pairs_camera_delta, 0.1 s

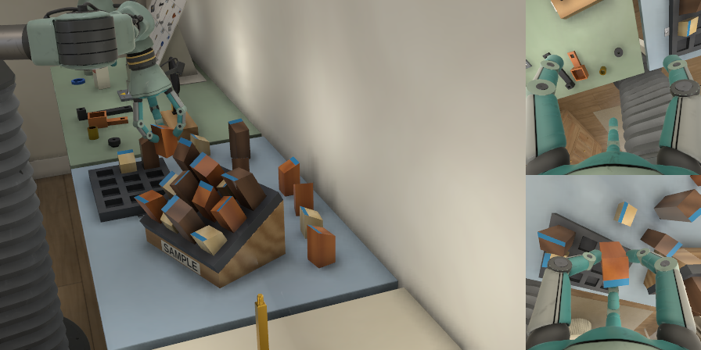R -215 -93 1493, 23 90 37, 28 30 -91, 38, tips 0 -27 146, 24 15 146, -22 13 145. L -396 -301 1703, 4 90 43, 48 36 -80, 142, tips 0 82 147, 71 -41 147, -71 -41 147. Base. Camera 681, -5 -90 -43

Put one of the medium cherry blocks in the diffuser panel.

R: position x=-88 y=-10 z=+18 rotation rx=+3.3 ry=+14.7 rz=+7.3 grip=-15 thumb thumb_x=+0 thumb_y=+6 thumb_z=-2 index index_x=-6 index_y=-6 index_z=-3 middle middle_x=+3 middle_y=-1 middle_z=-1 | L: position x=+0 y=+0 z=+0 rotation rx=+0.0 ry=+0.0 rz=-0.1 | base forward=+0 left=+0 turn_left=+0.0
